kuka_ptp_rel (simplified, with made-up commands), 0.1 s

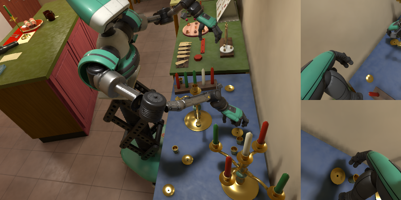R joints 79 32 -107 76 43 -50 80, 601 -156 97, 0 0 -100, 99 -16 0, 74, tips 15 3 125, 24 91 125, 6 92 125, -10 40 66, -21 39 60. L joints 63 51 -41 117 63 -90 31, 479 166 400, 1 1 -100, -94 35 0, 73, tips 14 -3 124, 24 -91 126, 6 -91 125, -10 -40 66, -22 -39 59. Torso joints 343. Base. Camera 503 -861 1022, -29 65 -70, 96 20 -22

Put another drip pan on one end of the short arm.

R: PTP_REL {A1 -1.51, A2 -2.12, A3 0.03, A4 -4.21, A5 0.11, A6 1.30, A7 -0.26}
